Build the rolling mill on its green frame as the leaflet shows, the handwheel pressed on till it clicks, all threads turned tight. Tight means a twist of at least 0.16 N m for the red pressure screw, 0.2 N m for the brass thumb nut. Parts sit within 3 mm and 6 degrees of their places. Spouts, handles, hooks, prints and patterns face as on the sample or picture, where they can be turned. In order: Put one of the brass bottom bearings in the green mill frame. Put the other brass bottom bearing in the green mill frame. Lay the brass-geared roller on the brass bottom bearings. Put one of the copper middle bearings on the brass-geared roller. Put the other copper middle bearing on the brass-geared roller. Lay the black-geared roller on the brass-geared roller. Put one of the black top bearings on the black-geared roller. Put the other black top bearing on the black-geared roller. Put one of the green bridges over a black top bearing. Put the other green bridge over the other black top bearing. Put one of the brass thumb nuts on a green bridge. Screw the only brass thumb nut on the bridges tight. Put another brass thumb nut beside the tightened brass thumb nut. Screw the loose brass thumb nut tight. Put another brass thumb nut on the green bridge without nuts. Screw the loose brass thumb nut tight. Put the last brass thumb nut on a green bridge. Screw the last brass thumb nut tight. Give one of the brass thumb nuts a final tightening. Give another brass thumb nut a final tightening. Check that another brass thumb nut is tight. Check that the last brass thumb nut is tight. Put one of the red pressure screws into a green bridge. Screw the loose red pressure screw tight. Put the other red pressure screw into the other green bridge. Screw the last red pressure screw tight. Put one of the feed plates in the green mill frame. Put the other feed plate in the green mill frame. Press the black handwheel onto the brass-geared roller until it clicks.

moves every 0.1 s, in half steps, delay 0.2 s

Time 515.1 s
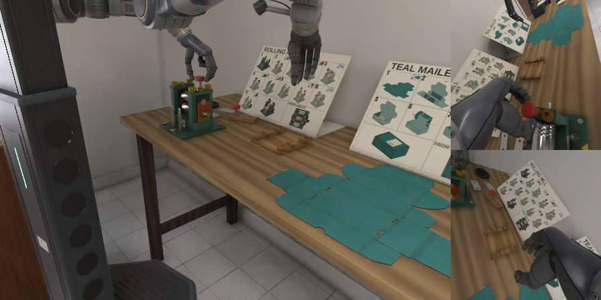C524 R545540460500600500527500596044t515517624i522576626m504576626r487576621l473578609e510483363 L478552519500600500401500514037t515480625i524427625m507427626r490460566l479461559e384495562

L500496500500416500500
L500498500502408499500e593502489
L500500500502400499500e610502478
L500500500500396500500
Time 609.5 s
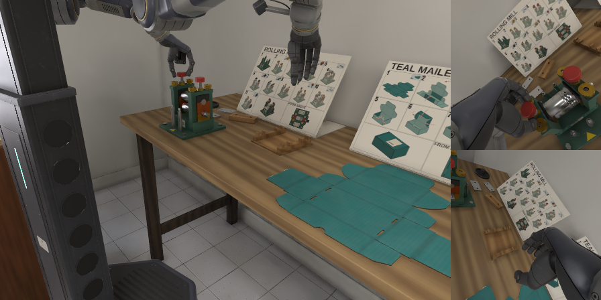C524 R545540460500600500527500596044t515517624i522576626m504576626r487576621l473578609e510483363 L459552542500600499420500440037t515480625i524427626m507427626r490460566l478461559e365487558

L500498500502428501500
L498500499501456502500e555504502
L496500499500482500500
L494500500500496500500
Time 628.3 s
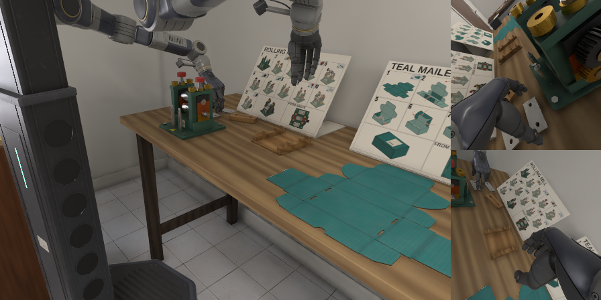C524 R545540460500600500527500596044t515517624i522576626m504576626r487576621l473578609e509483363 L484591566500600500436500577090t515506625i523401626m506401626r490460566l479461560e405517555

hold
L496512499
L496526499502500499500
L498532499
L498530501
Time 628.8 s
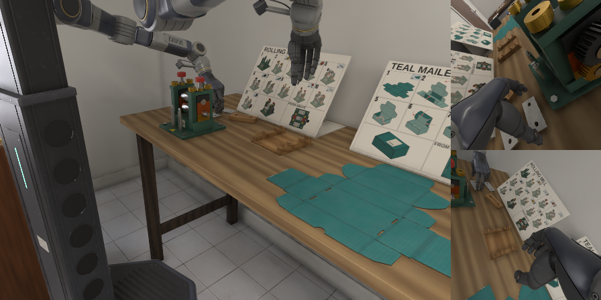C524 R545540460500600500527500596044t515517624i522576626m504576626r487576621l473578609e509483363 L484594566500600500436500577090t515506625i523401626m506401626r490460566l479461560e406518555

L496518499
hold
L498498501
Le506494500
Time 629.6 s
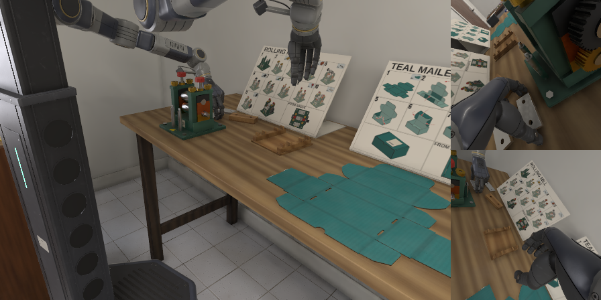C524 R545540460500600500527500596044t515517624i522576626m504576626r487576621l473578609e509483363 L484598566500600501436500577090t515506625i523401626m506401626r490460566l479461560e407520554

Lm500504500
Lt500497500i500503500m500504500
Lt500497500i500503500m500504500
Lm500505500
Lt500497500i500502500
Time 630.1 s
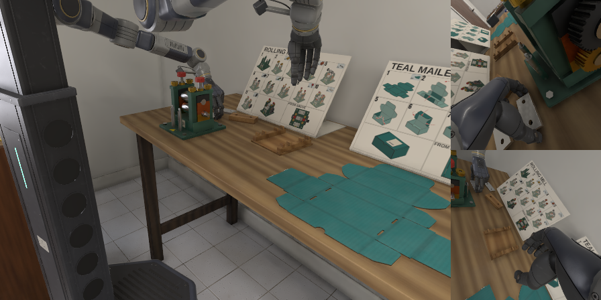C524 R545540460500600500527500596044t515517624i522576626m504576626r487576621l473578609e509483363 L484598566500600501436500577081t515502625i523405626m506406626r490460566l479461560e407520554

Li500502499m500505499
Lt500498499m500505499
Lt500498500i500503500m501500500
Lt500502500i500505500m500499500
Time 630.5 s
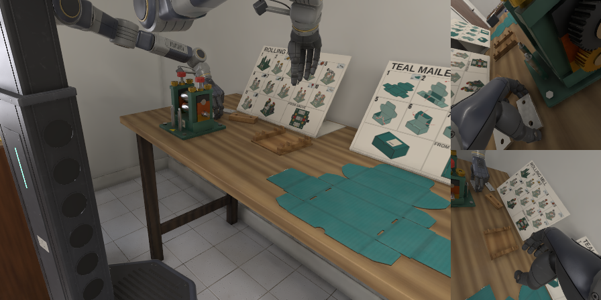C524 R545540460500600500527500596044t515517624i522576626m504576626r487576621l473578609e509483363 L484598566500600501436500577075t515500625i523408625m506411625r490460566l479461560e407520554

Li500505500
Lt500501500i500499500
Lt500492500i500501500m500503500r500500499l500500499
Lt500484501i500505501m500507500r500500497l500500497
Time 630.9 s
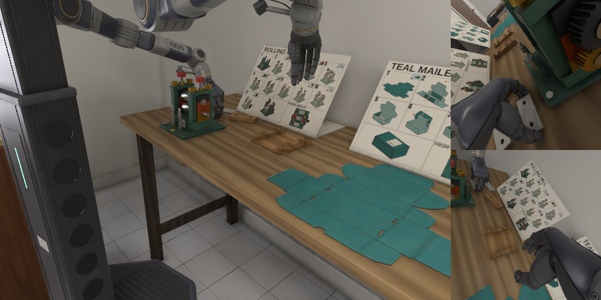C524 R545540460500600500527500596044t515517624i522576626m504576626r487576621l473578609e509483363 L484598566500600501436500577076t515502625i523412625m506410625r490460566l479461560e407520554

Lt501481500i500508500m500509499l501500497
Lt501483500i500509500r500500497
L498496499t501483500i499510500m500509499r500500497l501499497
L498480499
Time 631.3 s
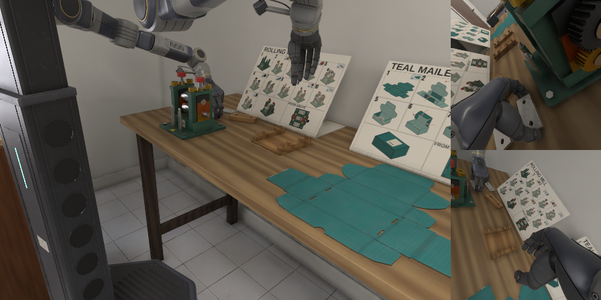C524 R545540460500600500527500596044t515517624i522576626m504576626r487576621l473578609e509483363 L484598566500600501436500577071t515497625i524411626m506411625r490460563l479461557e407520554

L498456499r500500497l500500498
L498428499i500509500r500500497l500500498
L496406499e478448519
L491396492e472442519
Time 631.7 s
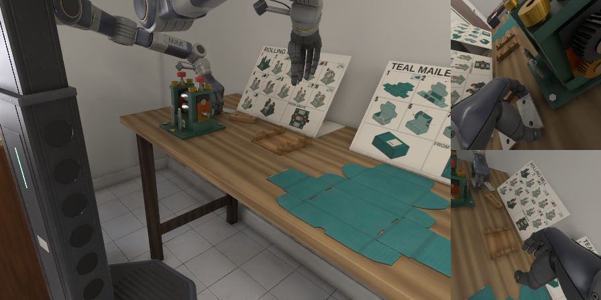C524 R545540460500600500527500596044t515517624i522576626m504576626r487576621l473578609e509483363 L484589566500600501436500577071t515498625i523412626m506412625r490460559l479461554e404516556

L489396483r500499498l500499498e467440516
L481400472e465444515
L474404462e455450511
L466412450r499498499l500499499e448452509
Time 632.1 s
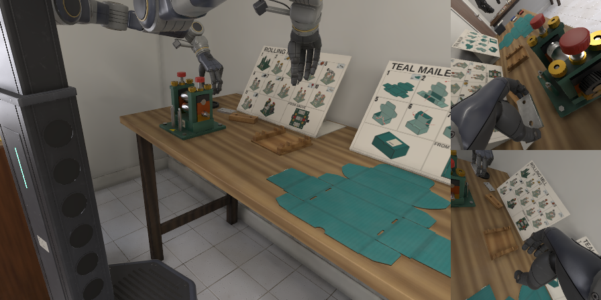C524 R545540460500600500527500596044t515517624i522576626m504576626r487576621l473578609e509483363 L482567562500600501436499577071t515498625i524412626m506412625r490460557l479460552e396502560

L459422439e445454504
L457430431e444456500
L453440426e449458496
L453442424498502501500e448456493
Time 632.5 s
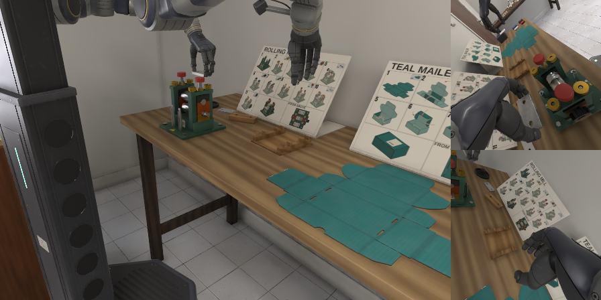C524 R545540460500600500527500596044t515517624i522576626m504576626r487576621l473578609e509483363 L474549550500600501436499577071t515498625i524412626m506412625r490458556l478459551e384492561

L450442423e451458490
L449448421e450462488
L449462419e455486490
L453502426e463518496
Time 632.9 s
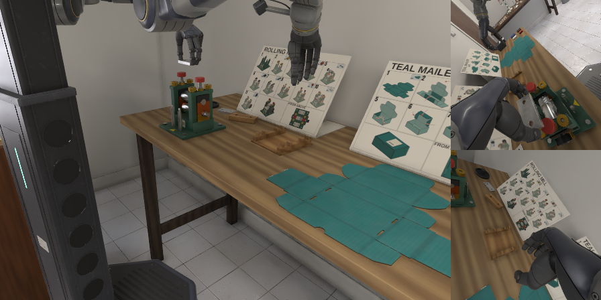C524 R545540460500600500527500596044t515517624i522576626m504576626r487576621l473578609e509483363 L463537533500600501436499577071t515498625i524412626m506412625r490458556l478459551e372482559

L459544439e475532499
L474572462e488534501
L489584484e499538504
L496582495e504540505
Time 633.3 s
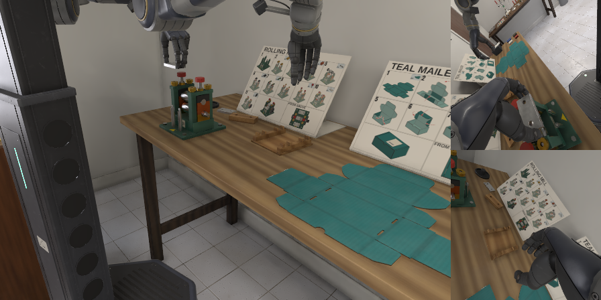C524 R545540460500600500527500596044t515517624i522576626m504576626r487576621l473578609e510483363 L455545520500600501436500577071t515498625i524412626m506412625r490458556l478459551e366487559

L498576499e506542505
L498572499e507540504
L498570499e509536502
L498560501e511530501
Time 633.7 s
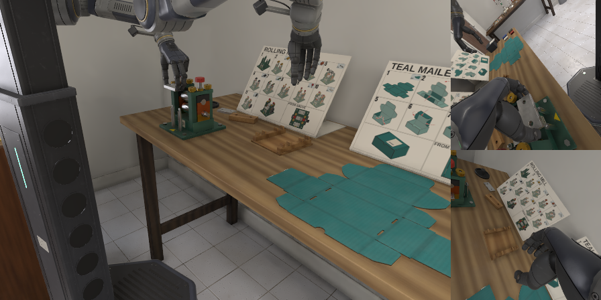C524 R545540460500600500527500596044t515517624i522576626m504576626r487576621l473578609e510483363 L455562520500600500437500577071t515498625i524412626m506412625r490458556l478459551e367496560

L498546501e508528500
L498524499e502516499
L498506499e502506499
Le500498500
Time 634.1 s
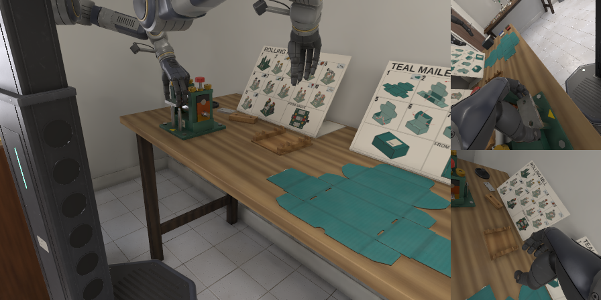C524 R545540460500600500527500596044t515517624i522576626m504576626r487576621l473578609e510483363 L455573520500600500436500577071t515498625i524412626m506412625r490458556l478459551e369501560

hold
hold
L500498500496502501500
L502500499494502502500
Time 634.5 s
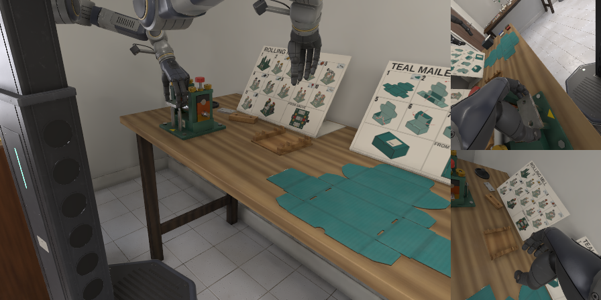C524 R545540460500600500527500596044t515517624i522576626m504576626r487576621l473578609e510483363 L455573520500600500437500577071t515498625i524412626m506412625r490458556l478459551e369501560

L502508499496502501500
L500514500
L498512499
hold
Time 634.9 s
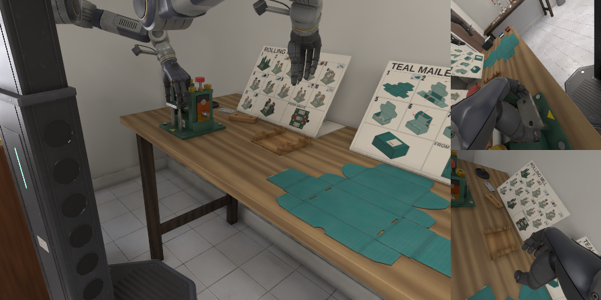C524 R545540460500600500527500596044t515517624i522576626m504576626r487576621l473578609e510483363 L455574520499600497438501578071t515498625i524412626m506412625r490458556l478459551e370504560

hold
hold
L498500499500498500500
L498502499499498502500
L498504501
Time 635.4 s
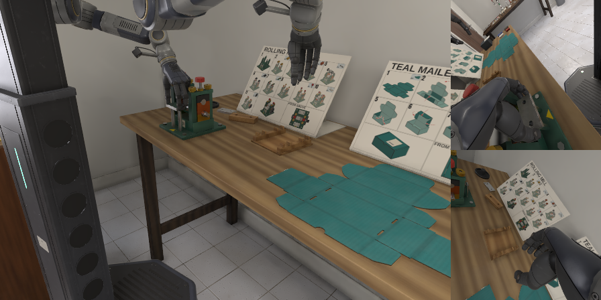C524 R545540460500600500527500596044t515517624i522576626m504576626r487576621l473578609e510483363 L455575520499600497437501578071t515498625i524412626m506412625r490458556l478459551e369504560

L498504501
L498502499
hold
hold
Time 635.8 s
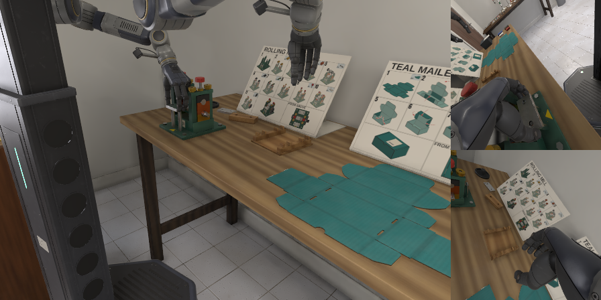C524 R545540460500600500527500596044t515517624i522576626m504576626r487576621l473578609e510483363 L455576520498600497437501578071t515498625i524412626m506412625r490458556l478459551e370505560

Lt501491500i499505500m500505500
Lt500501500i500501500m500501500
Lt500501500i500498500m500498500
Lt500502500i500497500m500497500
Lt500503500i500496500m500496500
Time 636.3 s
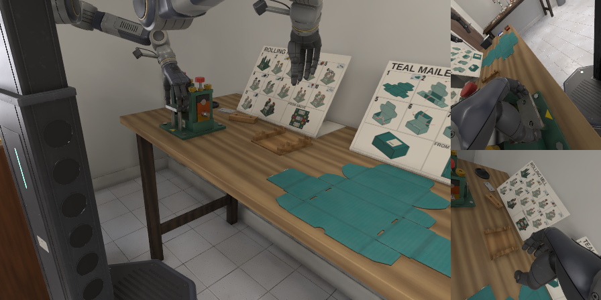C524 R545540460500600500527500596044t515517624i522576626m504576626r487576621l473578609e510483363 L455576520498600497437501578073t515500624i524411625m506411625r490458556l478459551e370505560

Li500496500m500496500
Lt500501500i500496500m500495500r500501502l500501502
Li500497500r500502506l501502505
L498492499l500501504
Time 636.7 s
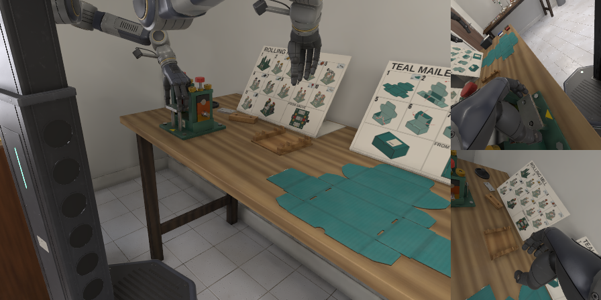C524 R545540460500600500527500596044t515517624i522576626m504576626r487576621l473578609e510483363 L455576520498600497437501578081t515503624i524406626m507406625r490458556l478459551e370505560

L498474499i500499500e501482502
L498462499r500500502l500500502e501476502
L498458499r500500502e498478501
L498468499r500500502e500482500
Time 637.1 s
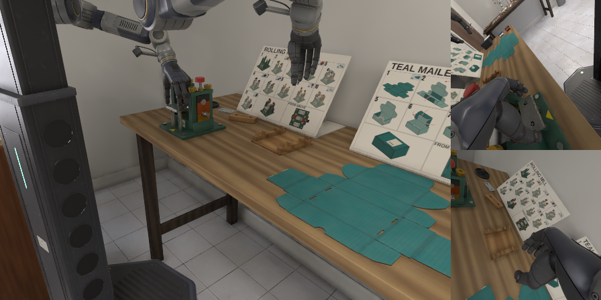C524 R545540460500600500527500596044t515517624i522576626m504576626r487576621l473578609e510483363 L455573520498600497437501578083t515503624i524404626m507404625r490460562l478460555e370502560

Lr500500502l501500502e500494500
L498496499r500500502
Lr500500502
L500500500l500500501
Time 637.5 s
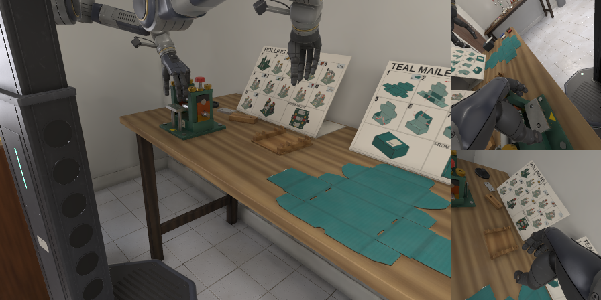C524 R545540460500600500527500596044t515517624i522576626m504576626r487576621l473578609e510483363 L455567520498600497437501578084t515503624i524404626m507404625r490460565l478460558e369500560

hold
L498500499
Rt500499500i500501500
Rt500493501i500509501m500505500r500494498l500499500
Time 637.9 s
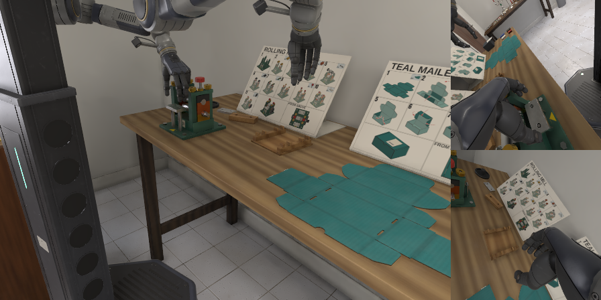C524 R545540460500600500527500596044t515517624i522576626m504576626r487576621l473578609e510483363 L455567520498600497437501578084t515503624i524404626m507404625r490460566l478460559e369500560

Rt500483501i501519501m501515501r501478488l502484497
Rt500476500i502522500m502524501r502467468l505468484
Rt500478498i502520497m502524499r502473454l506464462
Rr502487464l504479457
Rl501494473
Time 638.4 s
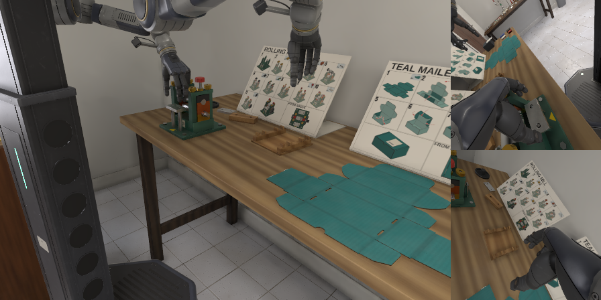C524 R545540460500600500527500596093t515493625i523602626m506600627r489542588l478544590e510483363 L455567520498600497437501578084t515503624i524404626m507404625r490460566l478460559e369500560

hold
Rr500500498l501500498
R496504507500504500500t500512501i500493500m500492500r500501496l500501496 L498490501
R494510521500510500500t500516501i500489500m500488500l500501497 L498472501
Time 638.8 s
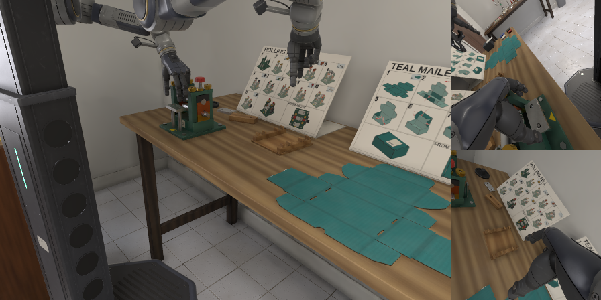C524 R545540460500600500527500596096t515488623i524603625m506606625r490539570l479538563e510483363 L455567520498600497437501578084t515503624i524404626m507404625r490460566l478460559e369500560

R492522542500518500500t500514501i500489500m500488500e536486531 L494448502500496500500e489470499
R490536564500526500500t500511500i500489500m500488500e557484552 L487426506500492500500e477454494
R487542577500530500500t500511500i500488500m500488500e572488573 L474418518500484500500e454450486
R485544582499532498500t500505500i500489500m500488500e579500589 L457422531500474500500e427454474
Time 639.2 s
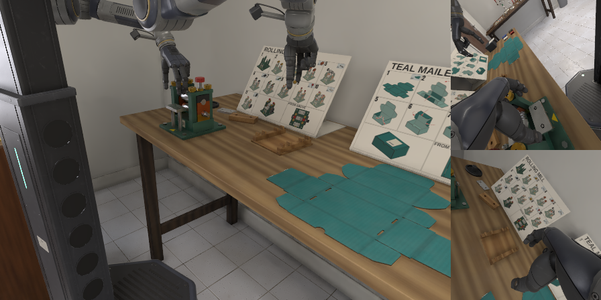C524 R544545469500600500539500592070t515505625i523590626m506592625r490540566l479539560e517480370 L454557520498600497435501576084t515503624i524404626m507404625r490460566l478460559e366493559

R484544586501534498500t500504500i500496500m500495500 L442436542502462499500e404458458
R484544586502536499500t500499500m501500500 L428458553502454499500e393468442
R486546586502536499500t500506500i500497500m500498500r500500499l500500499 L421476559500450500500e392478430
R486546586501536498500t500502500i500499500l500500499 L420490561500448500500e402484423
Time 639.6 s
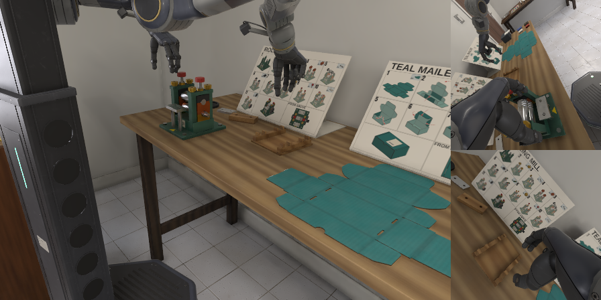C524 R541556488499600500561501580055t515512625i523581626m506582625r490540566l479539560e534484391 L443543530499600498417501556084t515503624i524404626m507404625r490460566l478460559e346484550

R486546586499536498500t500506499i500496499m500496499 L422496561502446499500e415484417
R485546584500534500500t500499500i500501500m500499500l500500501 L420500561502446499500e426484413
R487546581502534499500t500499500i500501500 L420498559501446502500e440484416
R487544581502532499500 L420498559501446502500e451488421
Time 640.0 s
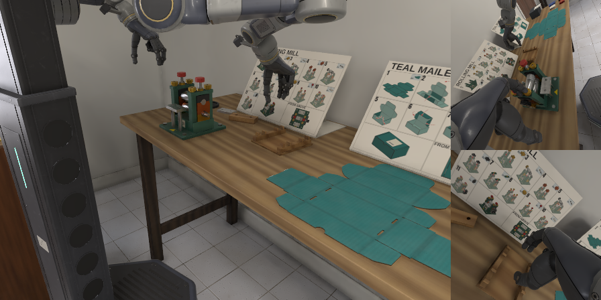C524 R539566507500600499579501561047t515516624i523578625m506579625r490540566l479539559e543495418 L426542544501600498402501518084t515503624i524404626m507404625r490460566l478460559e326481532

R489538568500528500500 L420498561502448501500e458506427
R491526548500520500500 L420498561502448501500e466508433
R494514529502512499500 L423496558502448501500
L425496556502448501500e481506451
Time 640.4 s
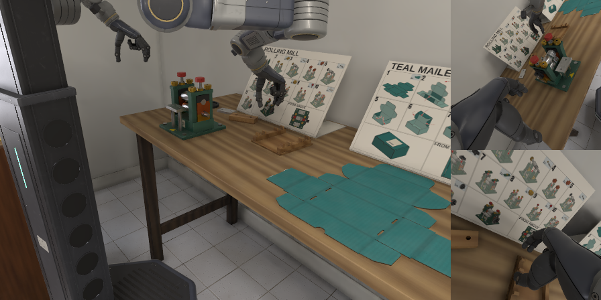C524 R537575522500600499590501543050t515515624i523579625m506579625r490540566l479539560e542504439 L408542558501600499403501477084t515503624i524404626m507404625r490460566l478460559e316481515

L436498546501456502500
R501500498500500500500 L455498532500470500500e489542484
L473498521501482502500e486582496
L488500510e492562502
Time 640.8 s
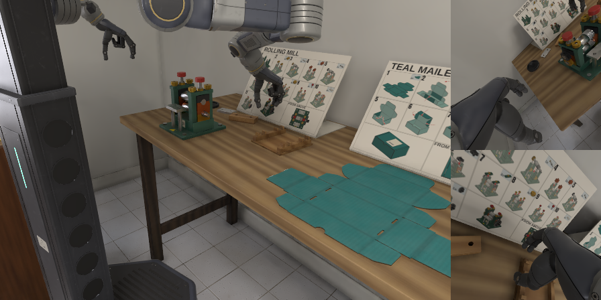C524 R536576523500600500591500541050t515515624i523579625m506579625r490540566l479539560e541505441 L395541568501600499415500447084t515503624i524404626m507404625r490460566l478460559e312485506

L496500501501498502500e499520504
Le501498504
hold
hold
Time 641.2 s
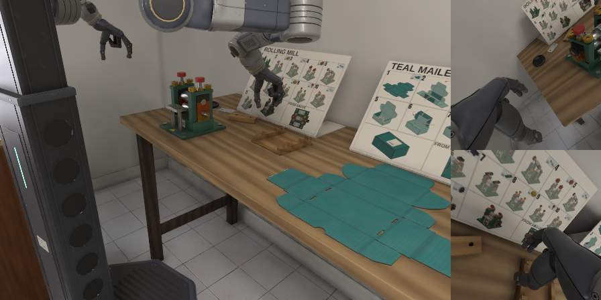C524 R536576524500600500591500541050t515515624i523579625m506579625r490540566l479539560e541505442 L393541570500600500417500444084t515503624i524404626m507404625r490460566l478460559e311493506

L501498498
R503498497 L503498497
hold
hold
